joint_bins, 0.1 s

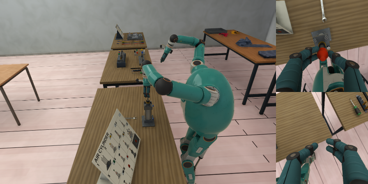R joints 91 123 -54 127 -71 86 -48, 326 -421 337, 41 -9 -91, -18 -98 1, 21, tips 0 -19 145, 12 19 146, -12 18 147. L joints 115 55 -81 102 -65 89 -25, 410 93 256, -3 -1 -100, -11 -99 1, 22, tips 0 23 146, 12 -15 147, -12 -16 146. Torso joints 482. Base. Camera 286 1203 940, 15 -85 -51, -99 -15 -3

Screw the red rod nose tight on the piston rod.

128 128 128 128 128 128 128 42 128 128 128 128 128 128 128 128 128 124 127 133 128 125 131 96 4 128 122 125 128 133 126 128 133 126 128 128 128 128
